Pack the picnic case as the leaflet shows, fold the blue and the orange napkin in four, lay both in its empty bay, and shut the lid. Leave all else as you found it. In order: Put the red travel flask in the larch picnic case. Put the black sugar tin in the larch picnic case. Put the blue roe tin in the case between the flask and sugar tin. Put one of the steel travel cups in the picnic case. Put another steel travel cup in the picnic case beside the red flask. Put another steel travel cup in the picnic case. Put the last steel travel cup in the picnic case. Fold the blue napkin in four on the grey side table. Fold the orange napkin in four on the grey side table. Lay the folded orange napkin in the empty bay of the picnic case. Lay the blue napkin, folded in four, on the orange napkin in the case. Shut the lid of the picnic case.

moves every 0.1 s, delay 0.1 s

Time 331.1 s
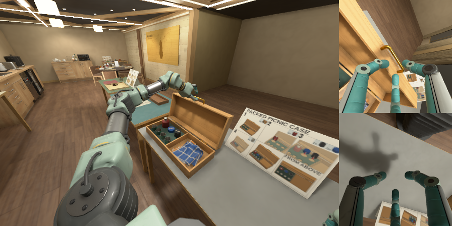C530 R605613268500600499453500588048t500468647i528516647m472516647e625554201 L543571429566557549546418534034t500525647i521488646m479488646e448555361 E553529

L500498498
L501498497
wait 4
L505503501
L510509504
L514514507e519500505
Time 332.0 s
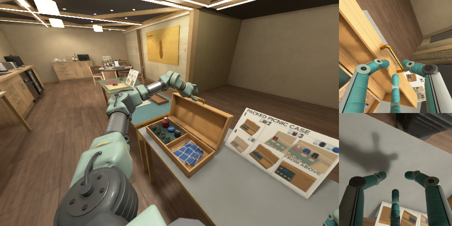C530 R605613268500600499453500588048t500468647i528516647m472516647e625554201 L543571429566557549546418534034t500525647i521488646m479488646e448555361 E553529

L515515509
L515513510
L513511509t500497500i498501500m502501500
L510508506t500494498i493504497m507504497
L508504504t500497500i498501500m502501500
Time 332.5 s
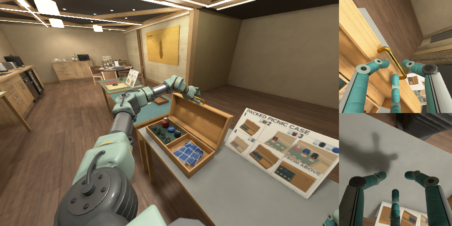C530 R605614268500600499453500588048t500468647i528516647m472516647e625555201 L550578434566557549546418534032t500524647i521488646m479488646e455556362 E553529

L505502502500500500500t500499500
L505500501t500492497i491505496m509505496
L503500501t500498501i499501501m501501501
L503500501t500497501i498501501m502501501
Lt500504502i500500503m499500503
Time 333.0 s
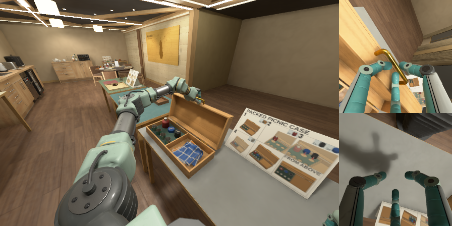C530 R605614268500600499453500588048t500468647i528516647m472516647e625555201 L552579435566557549546418534017t500517645i514492644m486492644e458556363 E553529

L502499500i498501501m502501501
L501498499t500500499
Lt500488496i489506494m511506494
Lt500496500i498501500m502501500
Lt500497501i497501501m503502501
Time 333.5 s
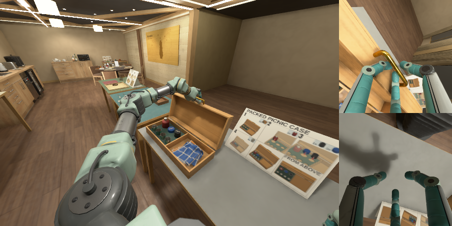C530 R605614268500600499453500588048t500468647i528516647m472516647e625555201 L552580436566557549546418534015t500518646i512493646m488493646e459556363 E553529

L500498498t500498499i497502499m503502499
Lt500483491i480512486m520512486
Lt500473482i468519471m532518471
Lt500476485i472517475m528517475
Lt500481487i474514478m525514478
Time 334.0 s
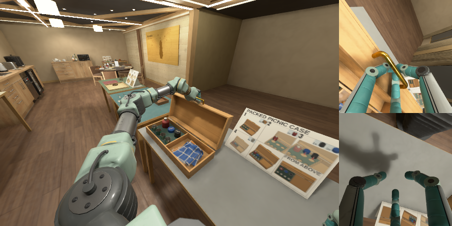C530 R605614268500600499453500588048t500468647i528516647m472516647e625555201 L553580436566557549546418534000t500508643i505498643m495498643e459556363 E553529

Lt500482489i476513480m524513480
Lt500502501i499499500m501499500
Lt500493497i488506493m512506493
Lt500485490i478511483m521511483
Lt500484490m522512483
Lt500501501i499500500m501500500
Lt500495497i490505494m510505494
Lt500488493i482509487m518509487
L499497497t500502503i504497503m497497503
Lt500500501i497501499m503501499
Lt500494497i490505494m510505494
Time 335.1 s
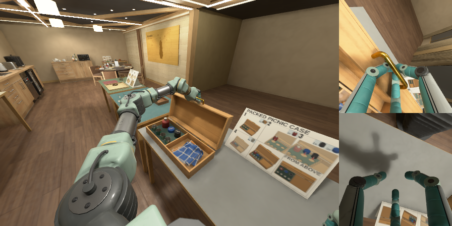C530 R605614268500600499453500588048t500468647i528516647m472516647e625555201 L553580436566557549546418534002t500510646i507496645m493496645e459556363 E553529

L499497498t500490494i485508491m514508491
Lt500494497i490505495m509505495
Lt500496498i493503496m506504496
L494495494t500498499i495502498m504502498
L485492487500500501500t500499500i497501499m503501499
L474489479t500499500i498501499m502501499
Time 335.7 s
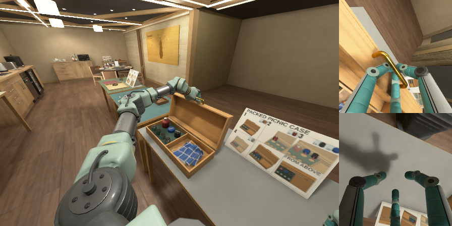C530 R605614268500600499453500588048t500468647i528516647m472516647e625555201 L552580435566557549546418534000t500509645i506497645m494497645e458556363 E553529

L465488472499500502500t500500501i498500499m501501500
L460489468i499500500
L458492466498500502500m501500500
L457496466
L458499466498500502500t500500499i499501499
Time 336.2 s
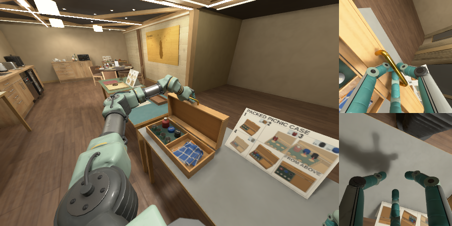C530 R605614268500600500453500588048t500468647i528516647m472516647e625555201 L536576424564559548548420535003t500511647i507496647m493495646e440556358 E553529

L458503467m500501499
L458506467498500502500m500501500
L459509467498501502500i499500500
L459512468498501502500
L461515468498501502500t500499500m501500500
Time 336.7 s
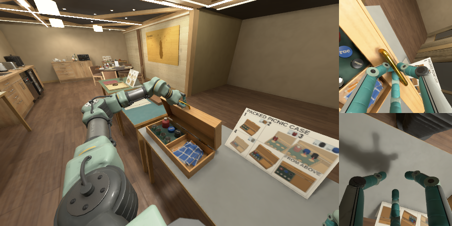C530 R605614268500600499453500588048t500468647i528516647m472516647e626555201 L521579412563562547549421537004t500512646i507496646m492496646e426558352 E553529

L461518469499500502500e464508475
L463521470499500502500e466509474
Re500501502 L464525471498500502500e468511473
L465527472498500502500i502500500m499500500
L467529473498500502500m499500499
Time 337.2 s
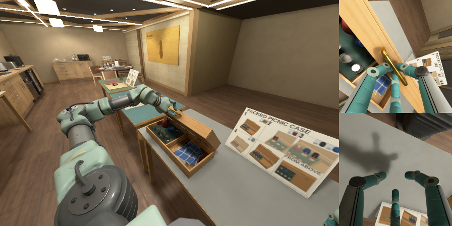C530 R605613268500600499453500588048t500468647i528516647m472516647e626554201 L506587401561564546552423538004t500511646i507495647m492495647e411561341 E553529

L469533475i499501499m501501499
L470535476499501502500i500500499m500500499
L472537478498501502500
L474539479498501502500
L477541481498500502500m500501500e485506480
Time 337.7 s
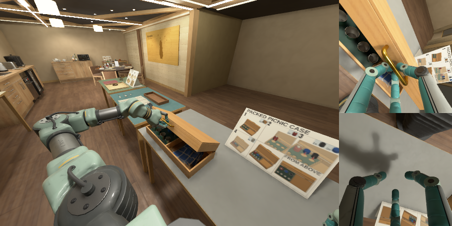C530 R605613269500600499453500588048t500468647i528516647m472516647e626555201 L494602392560567544554425540005t500511646i508494646m491494646e400564330 E553529

L479543482499500502500t500499500i500501500e487507482
L481544484499500502500t500498499i498502499m502502499e492508487
L484543486499500502500e495508491
L487540489499500502500i497503499m503503499e497506495
L490535491499500502500t500499500
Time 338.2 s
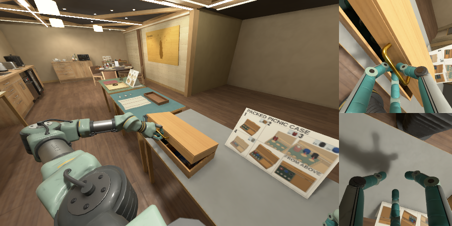C530 R606613269500600499453500588048t500468647i528516647m472516647e626555201 L486620386558569543555428541005t500510646i508494646m492494646e394566322 E553529

L492529493
L494524494499500501500m501502499
L496519495t500499499
L497515496i499502499
L498510497t500499499
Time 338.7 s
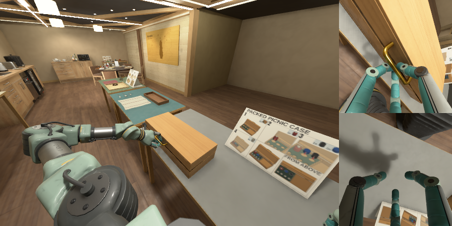C530 R605613269500600499453500588048t500468647i528516647m472516647e626554201 L484632384557570542556429542004t500512647i507495647m492495646e394568322 E553529

hold
L499501498m501501500
Li499501500
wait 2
Lt500502500i505497500m495497500
L499499498
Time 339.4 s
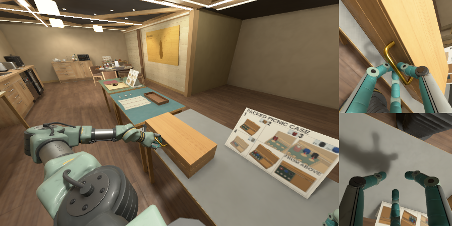C530 R605613269500600499453500588048t500468647i528516647m472516647e626555201 L483634384557570542557429542004t500512647i507496647m492496647e394569322 E553529

hold
hold
Lt500503499i503498500m497498500
hold
hold
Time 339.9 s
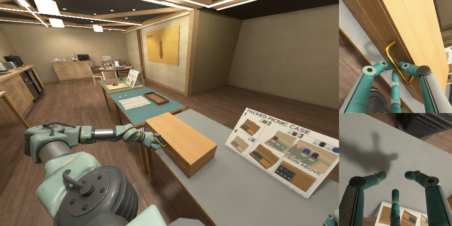C530 R605613269500600499453500588048t500468647i528516647m472516647e626555201 L483634384557571542557429542016t500517646i513493646m486492646e394569322 E553529

Lt500501500
Lt500502500i503498500m497498500
hold
Lt500504500i505497500m496498500
L499498498m497498500
Lt500504500i504498500m496498500
L498497497t500504500i504498500m496498500
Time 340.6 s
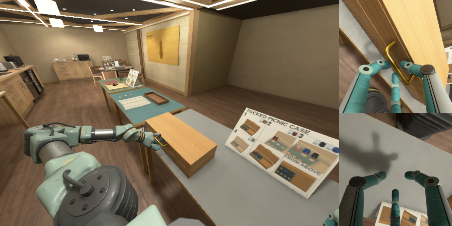C530 R606613269500600499453500588048t500468647i528516647m472516647e626555201 L483634384557571542557429542026t500521646i518490646m482490646e394569322 E553529

L497496497t500504500i504498500m496498500
L497496496t500505500i504497500m496497500
L496494496t500504500i504498500m496498500
L491489492t500512500i510494500m490494500
L486482489500500501500t500518500i516491500m484491500
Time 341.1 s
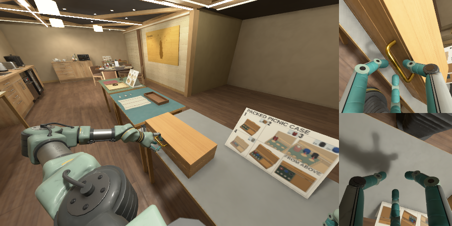C530 R606613269500600499453500588048t500468647i528516647m472516647e626555201 L482633383557571542557429542040t500528646i524486646m476486646e393568320 E553529

L482475486499500502500
L483470486497500504500
L486467489495500507500
L491465492493500509500
L495466495492500511500e506479510
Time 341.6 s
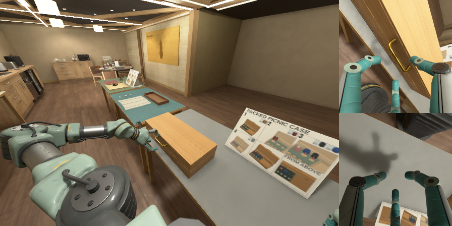C530 R606613269500600500453500588048t500468647i528516647m472516647e626555201 L476623379553575540560433545074t500545646i539478646m461478646e390560315 E553529

L499468497491500512500e509482516
L501470498490500513500e513486522
L501472499490500513500e516487525
L501474499491500512500e516488524
L501477499492500510500
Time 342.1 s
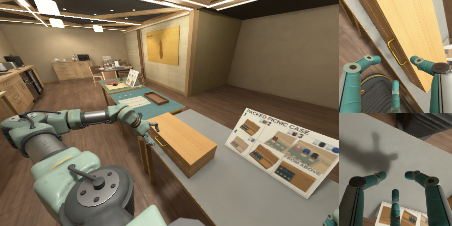C530 R606614269500600499453500588048t500468647i528516647m472516647e626555201 L475613378541586530569449551074t500545646i539478646m461477646e393555320 E553529

L501481499494500508500
L501486499496500506500
L500491498
L500495498
hold
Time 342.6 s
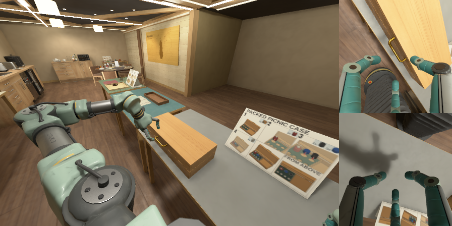C530 R605614269500600499453500588048t500468647i528516647m472516647e626555201 L475606378531592523574461555074t500545646i539478646m461477646e397552326 E553529

hold
hold
hold
L500499500
L500500500
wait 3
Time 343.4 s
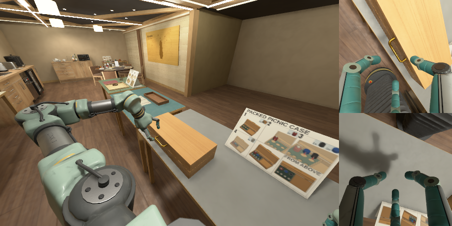C530 R605614269500600499453500588048t500468647i528516647m472516647e626555201 L475607378531592523574462555074t500545646i539478646m461477646e397552326 E553529

hold
hold
hold
hold
hold
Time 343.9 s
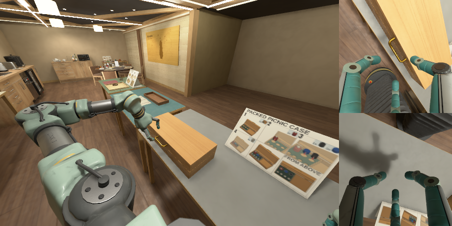C530 R605614269500600499453500588048t500468647i528516647m472516647e626555201 L475607378531592523574462555074t500545646i539478646m461477646e397552326 E553529

hold
hold
hold
hold
hold
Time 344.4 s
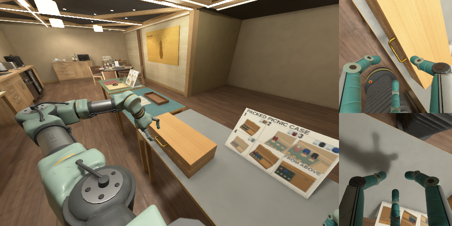C530 R605614269500600499453500588048t500468647i528516647m472516647e626555201 L475607378531592523574462555074t500545646i539478646m461477646e397552326 E553529

done
